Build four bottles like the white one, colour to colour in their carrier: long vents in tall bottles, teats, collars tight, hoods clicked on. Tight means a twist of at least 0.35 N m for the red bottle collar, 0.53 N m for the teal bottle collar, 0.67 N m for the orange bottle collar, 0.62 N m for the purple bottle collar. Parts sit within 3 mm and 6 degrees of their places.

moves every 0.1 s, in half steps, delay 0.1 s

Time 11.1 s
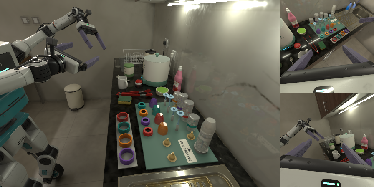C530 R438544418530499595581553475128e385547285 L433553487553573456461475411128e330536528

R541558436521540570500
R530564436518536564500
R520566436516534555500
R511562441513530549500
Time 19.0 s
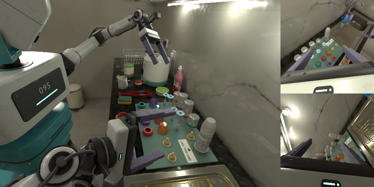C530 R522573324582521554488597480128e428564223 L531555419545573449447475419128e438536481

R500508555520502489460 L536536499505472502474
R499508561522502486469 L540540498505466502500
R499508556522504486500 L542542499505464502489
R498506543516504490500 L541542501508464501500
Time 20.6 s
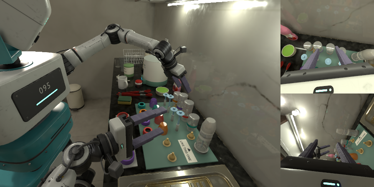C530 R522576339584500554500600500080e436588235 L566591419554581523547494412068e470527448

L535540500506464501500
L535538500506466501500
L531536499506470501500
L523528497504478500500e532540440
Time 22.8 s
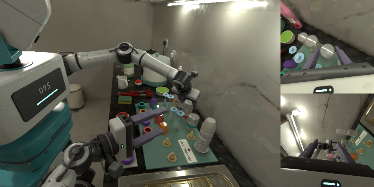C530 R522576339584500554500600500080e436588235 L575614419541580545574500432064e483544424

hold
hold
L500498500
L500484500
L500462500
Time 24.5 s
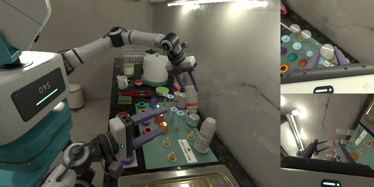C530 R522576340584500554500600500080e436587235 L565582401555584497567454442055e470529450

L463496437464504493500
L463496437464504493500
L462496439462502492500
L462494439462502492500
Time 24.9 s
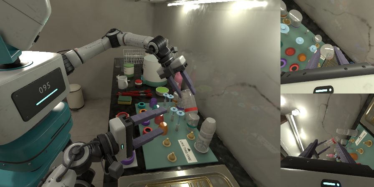C530 R522576339584500554500600500080e436588235 L557581387560576474563435457055e465534460

L462494439463504490500
L462494439465504491500e481522529
L462492439465504491500e483520523
L462492439463504490500e486526522
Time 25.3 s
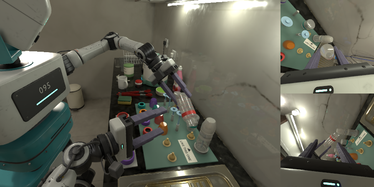C530 R522576339584500554500600500080e436588235 L548580374564561453556421475055e460539466

L461492441463502490500e489530519
L460490443463502490500
R500500500 L460490443465504491500
L465492447467504492500e503566508
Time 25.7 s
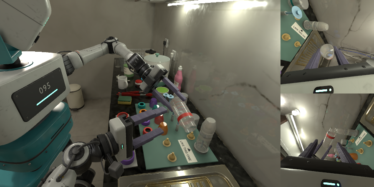C530 R522576339584500554500600500080e436588235 L539578361567541438550413497055e459547469

L472492459474502495500e506564501
L483494475482502496500
L492496488
hold
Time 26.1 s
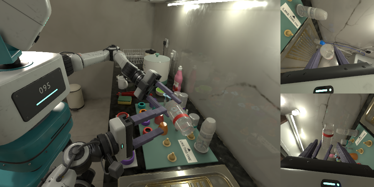C530 R522576340584500554500600500080e436588235 L535576355567529432547412509055e460557470

hold
R510500507
R520500514
R534498522
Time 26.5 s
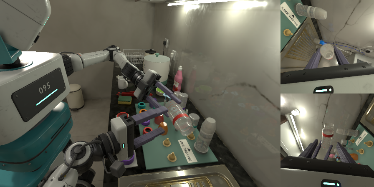C530 R524576341584500554500600500080e438588237 L535576355567529432547412509055e460557470

R545500527
R548500530
R545500531
R535500525 L500500500498500499500
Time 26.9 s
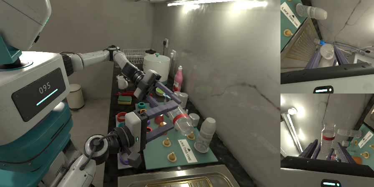C530 R534576347584500554500600500080e446588244 L535577355567529432547412509055e460557470

R524500515
R513500506
R504500502
hold
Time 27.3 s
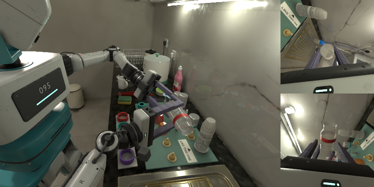C530 R538576349584500554500600500080e448588247 L535577355567529432547412509055e460557470

R500500500500498500468
R500500500
R500500500500500500500
hold
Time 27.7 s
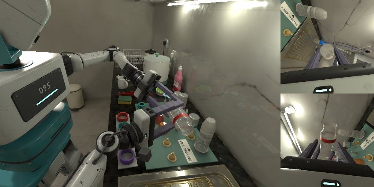C530 R538576349584500554500600500064e448588246 L535577355567529432547412509055e460557470

hold
hold
L500500500500500500520
hold
hold
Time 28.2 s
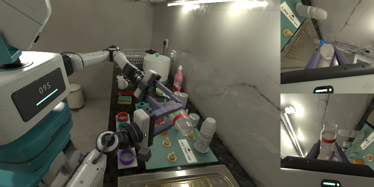C530 R538576350584500554500600500054e448588247 L535577355567529432547412509065e460557470

hold
L499500502
L495500515e486506511
L492500532502500501500e474508523
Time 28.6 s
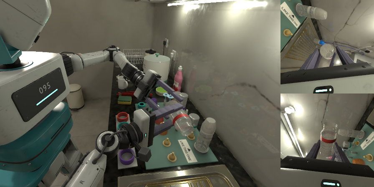C530 R538576349584500554500600500054e448588247 L535577356567529432547412509075e458558471

L489500548509504500500e462500531
R497500501e498500499 L488500556515510500500e455482532
R492504507495498496500e500496500 L490500551524514500500e465466524
R485510518491494491500 L498504539530518501487
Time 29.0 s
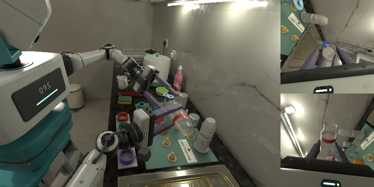C530 R537576350584500555501600499054e448588246 L533577367563536431547412496075e450555477

R474516532484490486500 L509510528532520501500
R464524545480486482492 L519514526532520501476
R456526553477484479500 L522518525532520501500
R454528554475484478500 L525518522530520501489
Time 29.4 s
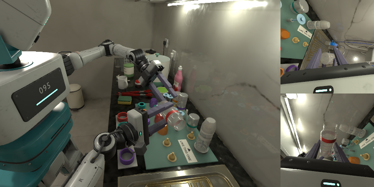C530 R530581359578498563515598485054e448590248 L536579373553553434545416469051e452550475

R454528554473482477500 L527518523530520501500
R456528555474482480490 L526516525532520501490
R456528555474482480500 L526516525533520500500
R456528555475482478500 L528518526533518500500
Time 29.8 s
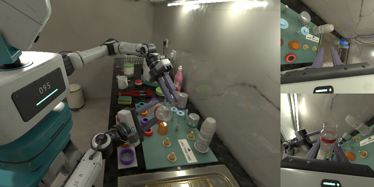C530 R520587371569499573533589469054e451589251 L542583379542569441538427443030e459548469

R456530553475484478500 L527518528532518501500
R455530552475484478500 L527518528530518501500
R455530552474482480500 L529518528531518499500
R455530552472482479500 L527518528533518500500
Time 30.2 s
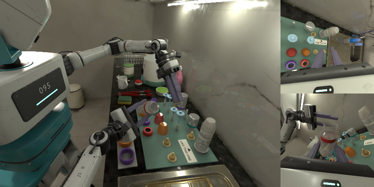C530 R510593383559503581552575459054e455587255 L548587385535581453529444423030e466545462

R455530552473484477500 L526518525533518500500
R455530552475484478500 L522520523532518501500
R455532552474482480500 L519524522530518501500
R455532552474482480500 L517528521531518499500
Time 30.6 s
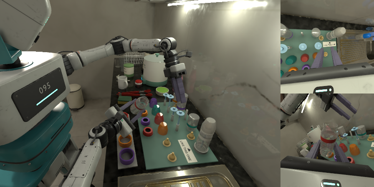C530 R500600395550510586569555453054e461581263 L553592390528591470517464408030e473542452

R455532550474482480500e532452550 L514530517533520500500
R455532550475484478500 L510530516532518501500
R455532550475484478500 L508532512530518501500
R455532550472484479500 L504532511529518500500
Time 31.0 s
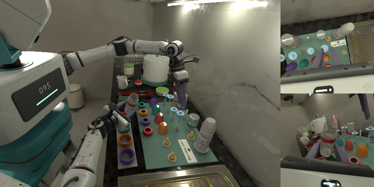C530 R490607406541520589583533455054e467572274 L556598393525596489502488401030e477541443

R455532550472484479500 L501526507522512499500
R455532550474482480500 L500518504513508499500
R461534544474482480500 L499508502506504501500
R467536535476484480500
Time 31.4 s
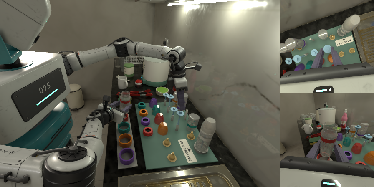C530 R481615417533532589592510462054e471561290 L556603394524597498495499400030e479541440

R482536520482490485500 L500500500
R493532506491494491500
R500518500
hold
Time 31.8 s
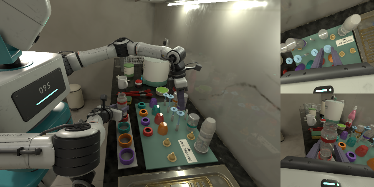C530 R478621420531537588594500466054e471559297 L556603394525597498495500400030e479541440

hold
hold
hold
R498506499 L501514498
R496514498 L501528498e500502500
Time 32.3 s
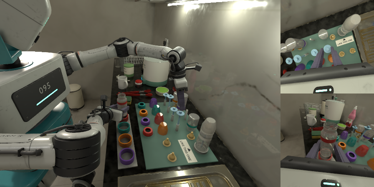C530 R478622420531537588594500466054e471560297 L556604394525597498496499400030e479541440

R499516497 L501534498e499504502
R501512498 L501530498e501512503
R500512500 L498520499
R500514500499500502500
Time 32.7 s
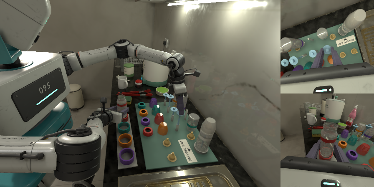C530 R478625419531537588594500466054e471563296 L556610394524597498495499400030e479543440

R500520500
R500526500
R499526502
R500522500
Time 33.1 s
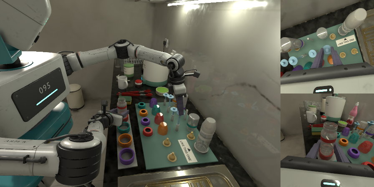C530 R478630419531537587594501466054e470567297 L556610394525597498495499400030e479543440

hold
hold
R500502500
L502500501500500500479
hold
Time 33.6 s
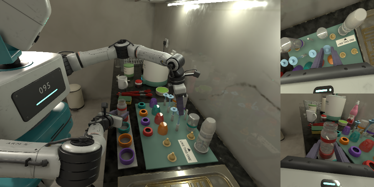C530 R478631419531537588594501466054e470569296 L556610394525597498496499400030e479543440

hold
hold
hold
hold
L500492500
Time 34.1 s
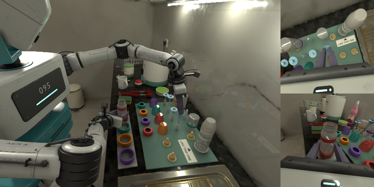C530 R478631419531537588594501466054e470569296 L556610394525597498496499400013e479543440

L500476500
L500450500
L500428500500502500500
L485424504500512500500
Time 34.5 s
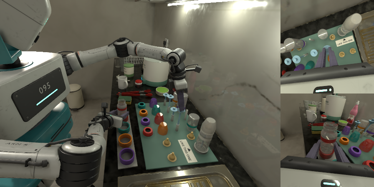C530 R478631419531537588594501466054e470569296 L556600394525597498495499400013e478539439

L457436512500524500500
L435454519500534500500
L417466524500538500500
L408472524501538503500
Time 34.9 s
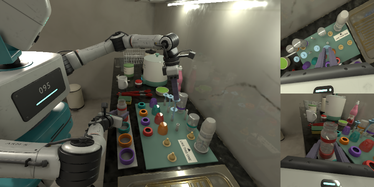C530 R478631419531537588594501466054e470569296 L543588398525597493472500404013e471535452

L405474525501538503500
L407476526499538502500
L407476526499538502500e446502557
L405474525501538503500
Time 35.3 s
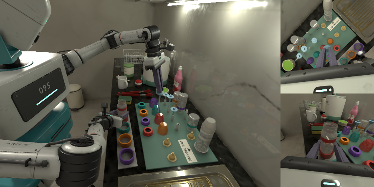C530 R478631419531537588594501466054e470569296 L523582403522597486446500416013e459536467

L405474525501538503500
L405476525500540504500
L405474525500540504500
L404474527501538503500
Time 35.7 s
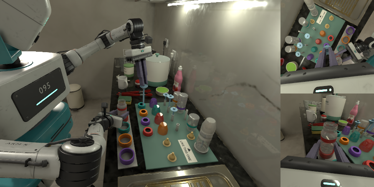C530 R478631419531537588594501466054e470569296 L502577409517597481424500435013e447539476

L404474527499538502500
L407476526499538502500
L407478526501538503500
L427504520501534503500
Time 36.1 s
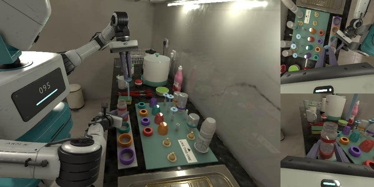C530 R478631419531537588594501466054e470569296 L482571415511597477409501459013e436544483

L463548510501524503500
L489580504500512504500
L500590500499504502500
L500588500
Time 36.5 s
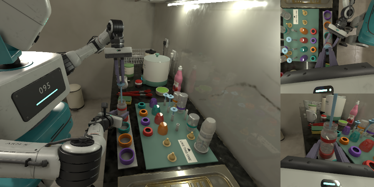C530 R478631419531537588594501466054e470569296 L477586416507597476405499470013e429550486

L500588500
L500576500500500500500
L500556500
L500534500
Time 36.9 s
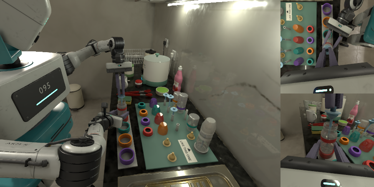C530 R478631419531537588594501466054e470569296 L477602416507597476405499470013e425555488

hold
L500502500
hold
hold
L500506500
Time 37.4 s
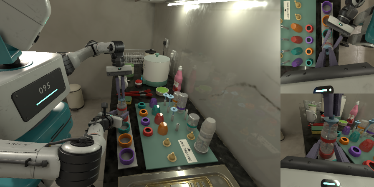C530 R478631419531537588594501466054e470569296 L477604416507597476405500470013e424555488

L501512498
L501516498
L501514498499500502513
L500508500
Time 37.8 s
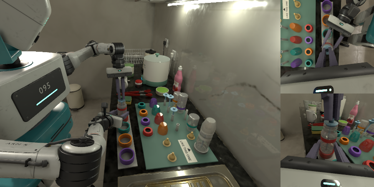C530 R478631419531537588594501466054e470569296 L477607416506597476405499470013e424555488

hold
hold
L500498500
L500484500
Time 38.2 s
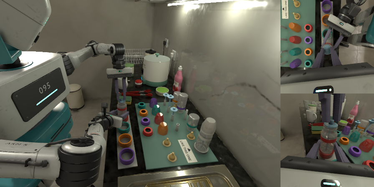C530 R478631419531537588594501466054e470569296 L477607416506597476405499470026e424555488

L505470498501500498503
L522464486
L542472471502500501505e559466481
L562500455504500502500
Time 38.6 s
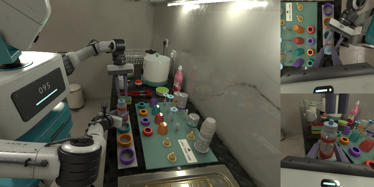C530 R478631419531537588594501466054e470569296 L481600413507597477405499470034e431552486

L577528447504500502505
L581544442504500502500
L581544442503500499503
L581544442503500499500
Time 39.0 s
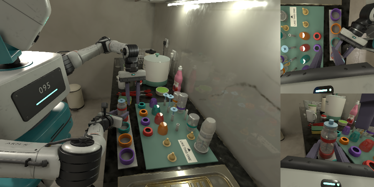C530 R478631419531537588594501466054e470569296 L498608400505598480405499470042e452546475

L582544440503500499500
L582544440503500499500e573498430
L581544442503500499500
L583542443503500499500
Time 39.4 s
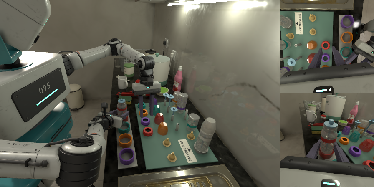C530 R478631419531537588594501466054e470569296 L516617387504598483404499470042e468546459

L581544442503500499500
L581544442
L575540446503500499500
L556530459
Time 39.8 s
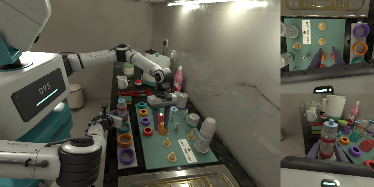C530 R478631419531537588594501466054e470569296 L533626375504599485404499471042e480551440

L536520473
L518512489
hold
hold
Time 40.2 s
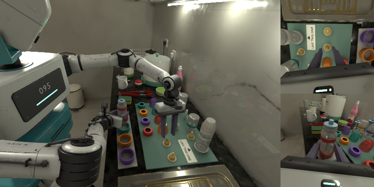C530 R478631419531537588594501466054e470569296 L538628371504599485404500471042e482553434

hold
L503514499
L503528497
L501542498
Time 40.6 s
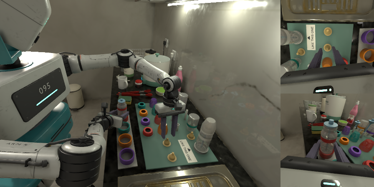C530 R478631419531537588594501466054e470569296 L538631371504599485404500471042e482554433

L500548500
L502542501
L502532501
L500518500
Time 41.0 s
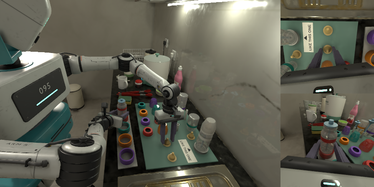C530 R478631419531537588594501466054e470569296 L539640371504599485404500470042e483559432

hold
hold
L500500500500500500478
hold
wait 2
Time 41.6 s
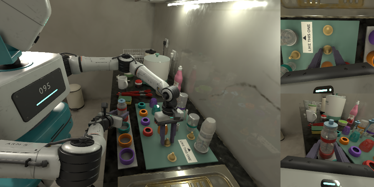C530 R478631419531537588594501466054e470569296 L538641371504599485404500471041e483559432

hold
hold
L500498500
L500484500500502500500
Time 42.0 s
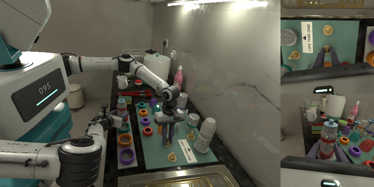C530 R478631419531537588594501466054e470569296 L538641371504599485404500471022e483559432

L499468502500506500500
L492444507500514500500
L478426514500522500500e489458528
L455432532500526500500
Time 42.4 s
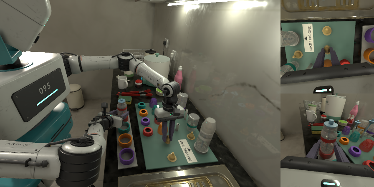C530 R478631419531537588594501466054e470569296 L537632372503599485402500478021e482553436

L434452549500528500500
L424462556500528500500
L422462557501528503500
L421464559501526503500
